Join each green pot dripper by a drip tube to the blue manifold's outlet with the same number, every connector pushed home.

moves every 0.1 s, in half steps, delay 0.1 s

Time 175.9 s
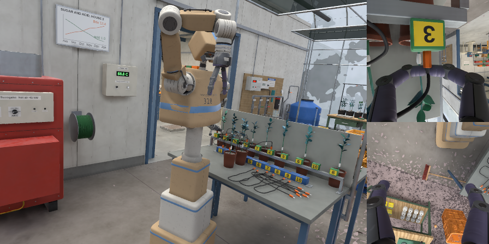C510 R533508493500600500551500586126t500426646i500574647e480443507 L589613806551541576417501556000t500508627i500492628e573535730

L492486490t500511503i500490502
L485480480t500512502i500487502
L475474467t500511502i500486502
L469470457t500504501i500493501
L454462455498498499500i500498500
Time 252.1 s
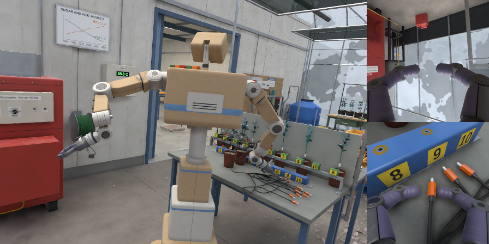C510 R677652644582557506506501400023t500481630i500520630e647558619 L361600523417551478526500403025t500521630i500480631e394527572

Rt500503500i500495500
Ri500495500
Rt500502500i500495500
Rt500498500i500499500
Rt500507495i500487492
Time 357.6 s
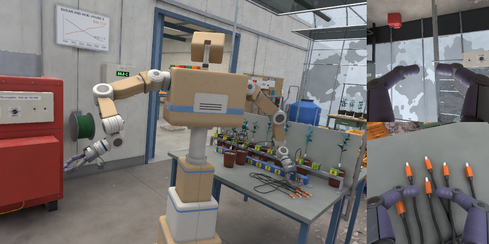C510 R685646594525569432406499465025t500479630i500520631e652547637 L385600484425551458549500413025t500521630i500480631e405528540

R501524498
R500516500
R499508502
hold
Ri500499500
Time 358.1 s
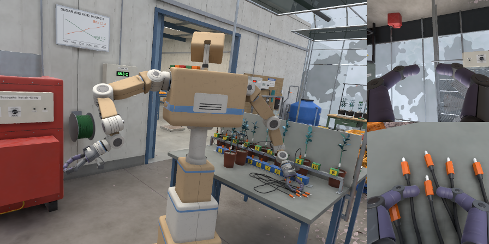C510 R686652593526568432407500464025t500479630i500521630e645555636 L385600484425551458549500413025t500521630i500480631e405527540

R501502503t500504498i500495498
Rt500506497i500490496
Rt500507497i500488495
Ri500491497
Rt500502500i500497500
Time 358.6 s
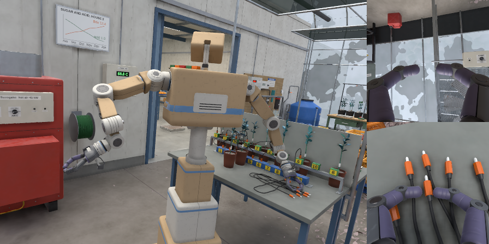C510 R686652593526568432407500464013t500484627i500513627e645556636 L385600484425551458549500413025t500521630i500480631e405528540

Rt500500502i500502503
Rt500499502i500504504
Rt500506499i500494499
Rt500514493i500482490
Rt500521486i500472479
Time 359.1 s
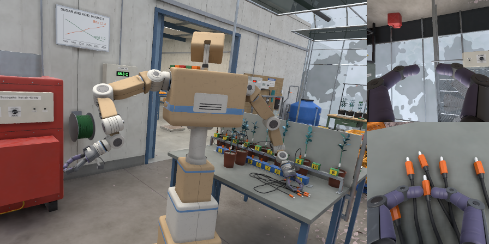C510 R686652593526568432407500464010t500486629i500512628e645555637 L385600484425551458549500413025t500521630i500480631e405528540

Rt500522484i500471477
R500494500i500470477
R501486498t500522483
R502474495t500523482i500469476
R503464493t500521485i500472480
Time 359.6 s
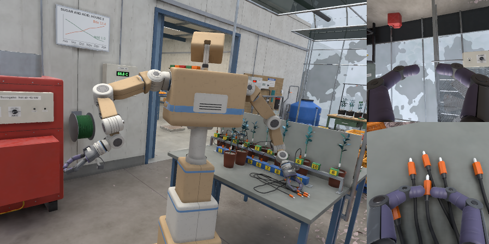C510 R686651593526569432407500464007t500487630i500511629e647553636 L385600484425551458549500413025t500521630i500480631e405528540

R502470495t500517488i500476484
Rt500514490i500481488
Rt500512492i500483490
hold
hold
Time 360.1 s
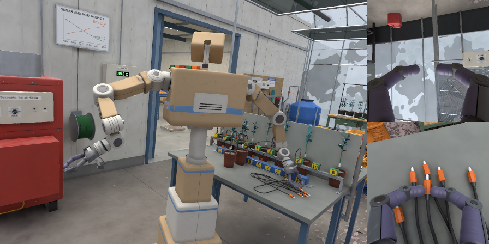C510 R687646591526569432407500464007t500488631i500511630e652547636 L385600484425551458549500413025t500521630i500480631e405528540

R493482515506504501500
R485460533515506505500
R479446556531514509500t500514490i500481487
R470436576544526513500t500516488i500478484
R464440585553534515500t500518486i500475481
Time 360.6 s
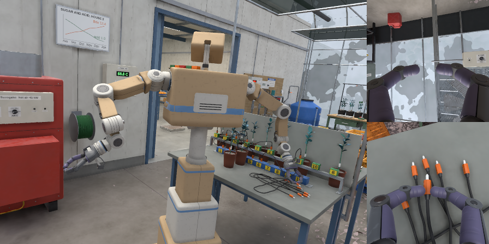C510 R684640598521577440405502469007t500488631i500511630e660532637 L385600484425550458549500413025t500521630i500480631e405528540

R460452585558538513500t500520484i500472478
R460462585561540510500t500522482i500469474
R462470584560542507500t500523480i500468472
R466478586561540501500
R467484588563540497500
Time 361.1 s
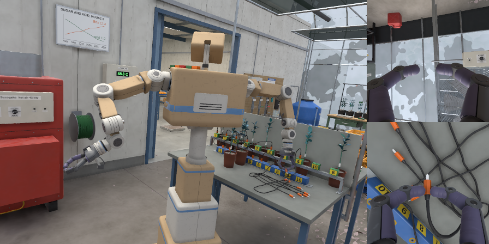C510 R674629621500599483400501504007t500488631i500511630e662507649 L385600484425550458549500413025t500521630i500480631e405528540

R468490591562540493500
R466496595563538487500
R471504599561536481500
R476510603558538478500
R489518607554534476500e495590443
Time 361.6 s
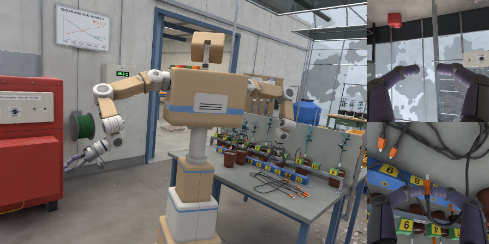C510 R665627647513592536407498537007t500488631i500511630e664512643 L385600484425551458549500413025t500521630i500480631e405528540

R508524609548530476500e483598451
R524520598534520482500
R536510575518508488500t500525479i500467471
R529504544
R513500519503500499500
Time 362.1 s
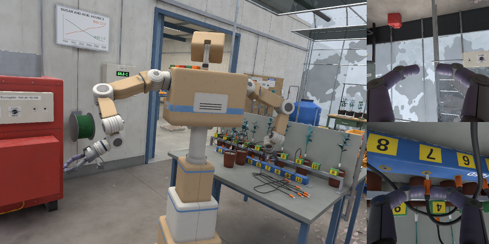C510 R669632673537570561417496555007t500488631i500511630e661530634 L385600484425551458549500413025t500521630i500480631e405527540

Rt500523481i500468474
Rt500520484i500472479
Rt500517487i500476484
Rt500514491i500481489
R499500502501500498500
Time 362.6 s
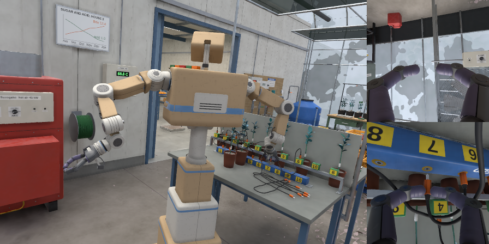C510 R671632675537569562417496555007t500488632i500511631e661530634 L385600484425551458549500413025t500521630i500480631e405527540

R499504502504500495500i500481488
R497508501507500494500
R498508499
R499506502
R499506502
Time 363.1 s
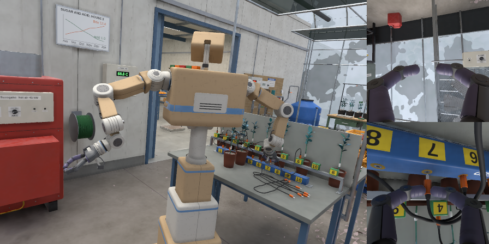C510 R671634675539566564417496555007t500488632i500511631e660534632 L385600484425551458549500413025t500521630i500480631e405527540

R499506502
R499506502t500514490i500480487
R499508502t500516488i500477484
Rt500519486i500473480
Rt500521484i500471477
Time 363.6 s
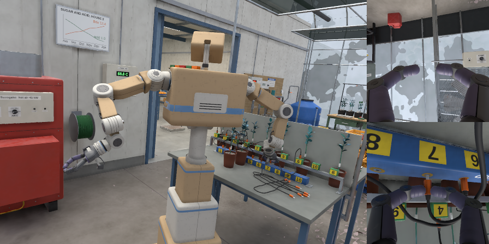C510 R671635675540566564417496555007t500488632i500512631e659536631 L385600484425551458549500413025t500521630i500480631e405527540

Rt500523481i500468473
Rt500525479i500466469
R499506502
R499512502
R499516502
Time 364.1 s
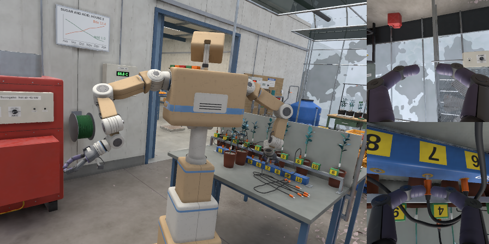C510 R671635675540566564417497555007t500489632i500512631e659536631 L385600484425551458549500413025t500521630i500480631e405527540

R501514503
hold
hold
hold
hold
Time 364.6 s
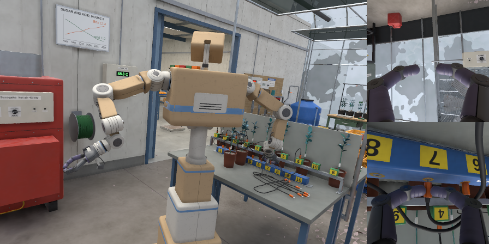C510 R671637675540566564417497555007t500489632i500512631e658538630 L385600484425551458549500413025t500521630i500480631e405527540

hold
hold
hold
hold
hold
hold
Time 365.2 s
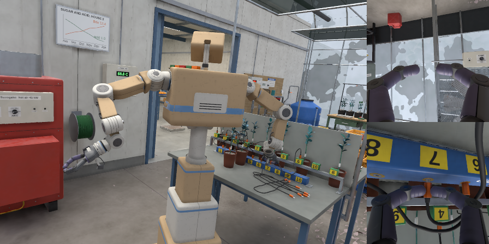C510 R671637675540566564417497555007t500489632i500512631e658538630 L385600484425551458549500413025t500521630i500480631e405527540

R499502502
R499500502t500519483i500472477
R499498502t500506493i500488491
R499496502502500501500t500495498i500503498
R500490504509500495500t500493499i500507499
R502484505514500489500t500493499i500508500
R502484505516500488500t500496500
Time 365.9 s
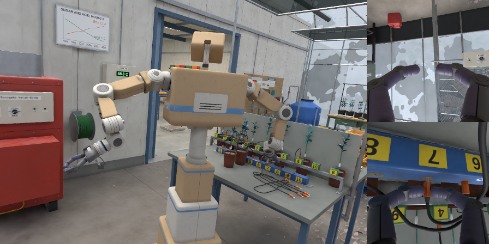C510 R671636676540564566417496555011t500485630i500513629e658539630 L385600484425550458549500413025t500521630i500480631e405527540

R501484507518500488500t500499500i500502501
R501488507519500487500t500501500
R500494504518500488500
R499498502512500492500
R499498502
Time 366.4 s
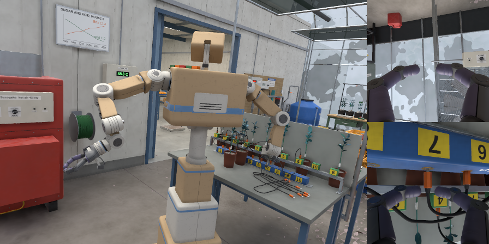C510 R672633677546548575416496554020t500482630i500518631e652548624 L385600484425551458549500413025t500521630i500480631e405527540

hold
hold
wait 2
Rt500504500i500495500
hold
Rt500504501i500495500
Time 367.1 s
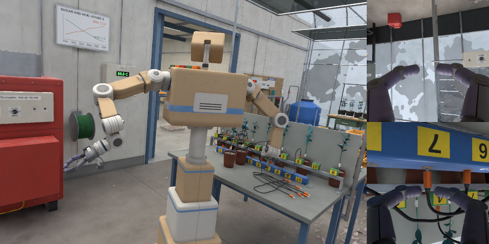C510 R672633677547545576416496554016t500484630i500516631e651549623 L385600484425551458549500413025t500521630i500480631e405527540

Rt500503501i500495500
Rt500503500i500495500
Rt500503500i500495500
Rt500504500i500495500
Rt500504497i500492496
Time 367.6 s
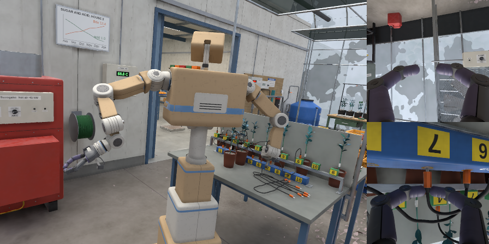C510 R672633677547545576416496554006t500488631i500510631e651549623 L385600484425551458549500413025t500521630i500480631e405527540

Rt500513490i500479485
Rt500521483i500469472
Rt500523481i500467469
hold
Rt500522482
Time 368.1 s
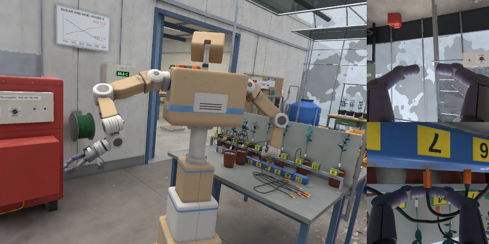C510 R672633677547545576416496554001t500490629i500508630e651549623 L385600484425550458549500413025t500521630i500480631e405527540

hold
hold
hold
R497506501
R499512502
R498516499
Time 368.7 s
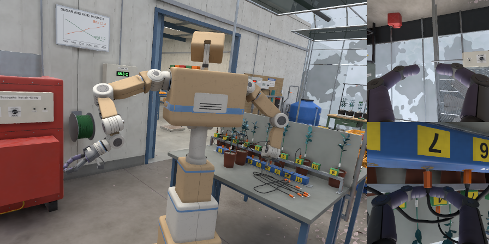C510 R672633677547545576416496554001t500491629i500508630e651550623 L385600484425551458549500413025t500521630i500480631e405527540

R496520498
R496524498
R496528498t500521484i500468472
hold
hold
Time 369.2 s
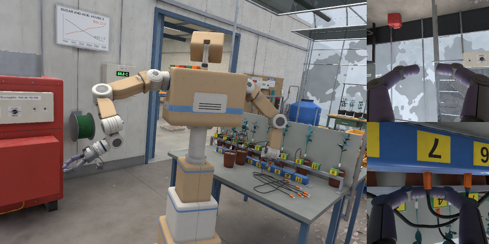C510 R673635678547544576416496554000t500491628i500508629e649552622 L385601484425551458549500413025t500521630i500480631e405527540

R497518497
hold
R496516498t500520486i500468474
R496506498t500512498i500478490
R498494499t500487514i500507512
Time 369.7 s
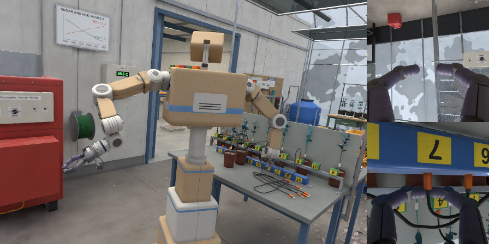C510 R673635678547545576416496554000t500491627i500508629e649551622 L385601484425551458549500413025t500521630i500480631e405527540

R494488493t500469517i500530515
R490484487t500462514i500540514
R481478474t500473506
R473472462500496500500t500489501i500524502
R468460453489482506500i500514499
